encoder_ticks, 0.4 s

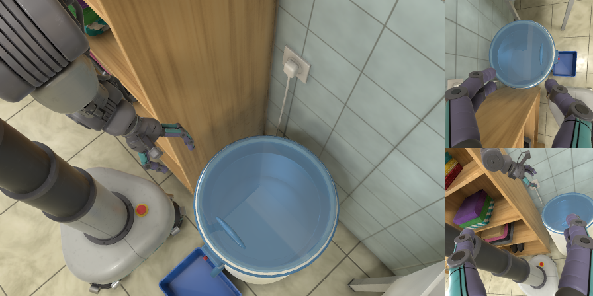R joints 96 39 37 88 16 -56 -20, 305 -83 1167, -23 91 -35, 91 8 -40, 83, tips 0 -50 96, 8 49 97, -8 49 97. L joints 96 -3 -4 117 19 49 71, 284 239 1030, 45 28 -85, -3 -94 -33, 46, tips 0 31 97, 8 -27 97, -8 -27 97. Torso joints 609. Camera 521 172 1643, -30 20 -93, 67 74 -6
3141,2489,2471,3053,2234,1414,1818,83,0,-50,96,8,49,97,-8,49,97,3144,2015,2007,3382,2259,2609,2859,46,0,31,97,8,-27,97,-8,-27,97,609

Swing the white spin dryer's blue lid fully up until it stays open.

3140,2489,2471,3053,2234,1414,1818,83,0,-50,96,8,49,97,-8,49,97,2993,1966,1984,3220,2310,2776,2839,47,0,29,96,8,-29,97,-8,-29,97,609
